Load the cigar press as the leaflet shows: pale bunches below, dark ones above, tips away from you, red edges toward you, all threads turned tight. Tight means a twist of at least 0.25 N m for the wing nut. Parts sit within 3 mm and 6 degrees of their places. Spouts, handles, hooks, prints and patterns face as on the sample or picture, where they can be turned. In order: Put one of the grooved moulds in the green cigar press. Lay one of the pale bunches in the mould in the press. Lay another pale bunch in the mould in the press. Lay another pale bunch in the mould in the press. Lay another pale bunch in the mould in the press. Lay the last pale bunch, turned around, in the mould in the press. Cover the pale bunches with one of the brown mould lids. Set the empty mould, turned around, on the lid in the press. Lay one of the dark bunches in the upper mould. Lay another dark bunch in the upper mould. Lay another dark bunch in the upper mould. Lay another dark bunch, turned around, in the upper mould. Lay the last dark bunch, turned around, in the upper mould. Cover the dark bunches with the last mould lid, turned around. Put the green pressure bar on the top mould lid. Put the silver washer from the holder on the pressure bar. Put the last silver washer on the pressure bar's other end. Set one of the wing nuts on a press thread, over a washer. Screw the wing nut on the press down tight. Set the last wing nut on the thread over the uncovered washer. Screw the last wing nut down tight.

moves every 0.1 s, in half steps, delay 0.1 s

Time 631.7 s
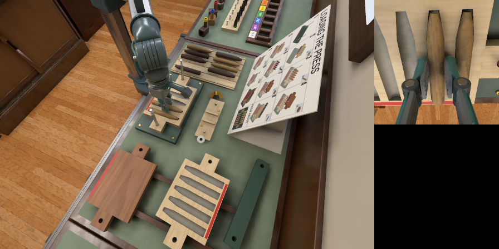C563 R476633340502600500462500408018e469575365

hold
R500498500
R500488500
R499472502
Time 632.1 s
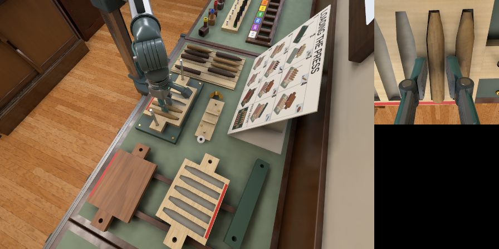C563 R476634340501600500462501408023e469575364

R499438502
R501404504
R504380514
R512374529
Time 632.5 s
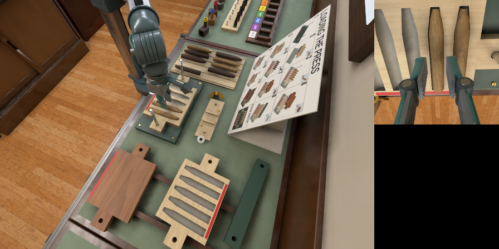C563 R476626340501600500462501408024e469569365

R520392555
R529416581
R539446607
R547468629
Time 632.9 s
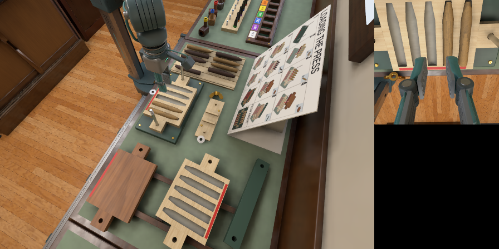C563 R478608347501600500462500408023e471553371

R554484644
R558494653
R558500658
R558500659500500500500
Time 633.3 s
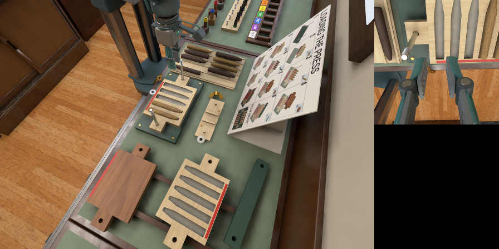C563 R486604368501600500462500408023e477550391

R557500661
R559500662
R558504659
R557508655502502501500
